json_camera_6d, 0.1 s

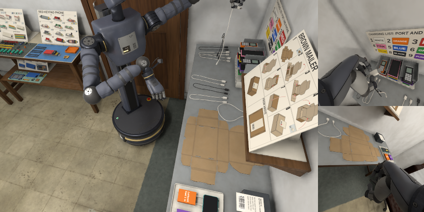R 1 -48 1122, 6 63 77, 60 59 -53, 12, tips 17 28 106, 17 66 108, 6 44 74, -10 40 66, -22 39 60. L 467 -585 1154, 19 77 61, -83 46 -32, 4, tips 19 -33 107, 20 -59 108, 6 -45 62, -10 -43 56, -22 -42 50. Base. Camera 1804, -6 -63 -77
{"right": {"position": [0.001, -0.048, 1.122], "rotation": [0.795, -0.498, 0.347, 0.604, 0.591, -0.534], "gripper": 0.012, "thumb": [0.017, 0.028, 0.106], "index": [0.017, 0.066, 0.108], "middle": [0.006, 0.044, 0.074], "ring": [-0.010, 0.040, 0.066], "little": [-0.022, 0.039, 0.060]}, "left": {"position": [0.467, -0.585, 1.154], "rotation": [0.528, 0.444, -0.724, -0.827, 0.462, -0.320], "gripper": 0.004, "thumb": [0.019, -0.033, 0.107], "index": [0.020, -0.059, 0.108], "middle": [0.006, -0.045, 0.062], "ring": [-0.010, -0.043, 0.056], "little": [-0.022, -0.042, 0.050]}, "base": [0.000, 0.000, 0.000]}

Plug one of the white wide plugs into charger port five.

{"right": {"position": [-0.002, -0.047, 1.121], "rotation": [0.795, -0.500, 0.344, 0.604, 0.591, -0.535], "gripper": 0.012, "thumb": [0.017, 0.027, 0.106], "index": [0.017, 0.066, 0.108], "middle": [0.006, 0.044, 0.073], "ring": [-0.010, 0.040, 0.066], "little": [-0.021, 0.039, 0.059]}, "left": {"position": [0.463, -0.582, 1.153], "rotation": [0.528, 0.447, -0.722, -0.827, 0.465, -0.317], "gripper": 0.000, "thumb": [0.020, -0.043, 0.102], "index": [0.020, -0.049, 0.102], "middle": [0.006, -0.045, 0.062], "ring": [-0.010, -0.043, 0.056], "little": [-0.022, -0.042, 0.050]}, "base": [0.000, 0.000, 0.000]}
